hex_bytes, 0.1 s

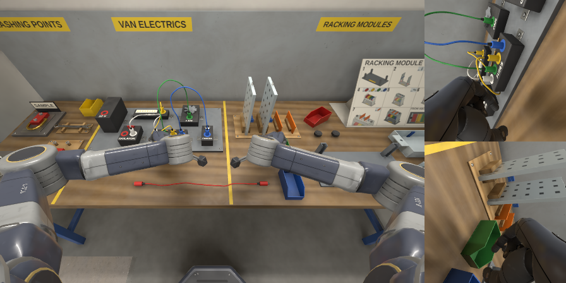R 240 525 395, 62 78 1, -1 0 100, 15, tips 15 25 124, 15 68 126, 6 44 74, -10 40 66, -21 39 59. L -203 524 398, -63 78 0, 0 0 -100, 15, tips 15 -25 124, 16 -68 125, 6 -43 74, -10 -40 66, -22 -39 59. Base. Head 0 49. Camera 612, 0 75 66, 100 0 0

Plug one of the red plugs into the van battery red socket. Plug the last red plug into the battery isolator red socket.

7FC80780C800800800D5C8008008008008008008008008008008008008008008008097F97FB7FB7F9804D8180080080080080080080080080080080080080080080078485F805800800
